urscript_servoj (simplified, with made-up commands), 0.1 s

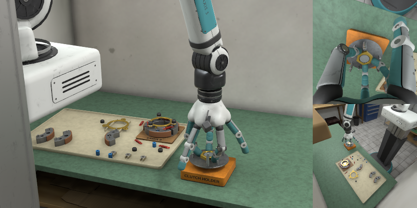R joints 18 58 103 1 19 -77, 525 -152 58, 0 0 -100, 52 85 0, 36, tips 0 -26 146, 97 -32 141, 15 20 145, -15 22 146, -92 -30 144. Torso joints 858. Base. Camera -559 -677 667, 79 49 -37, 52 -85 -2
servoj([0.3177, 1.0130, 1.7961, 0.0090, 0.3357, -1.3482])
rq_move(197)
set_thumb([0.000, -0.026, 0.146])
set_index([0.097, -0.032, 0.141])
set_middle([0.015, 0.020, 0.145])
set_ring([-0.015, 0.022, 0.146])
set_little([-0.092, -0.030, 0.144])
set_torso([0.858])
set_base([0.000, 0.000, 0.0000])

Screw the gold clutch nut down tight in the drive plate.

servoj([0.3176, 1.0132, 1.7943, 0.0137, 0.3367, -0.9076])
rq_move(221)
set_thumb([0.000, -0.020, 0.143])
set_index([0.096, -0.031, 0.142])
set_middle([0.011, 0.018, 0.143])
set_ring([-0.013, 0.015, 0.144])
set_little([-0.090, -0.030, 0.145])
set_base([0.000, 0.000, -0.0001])
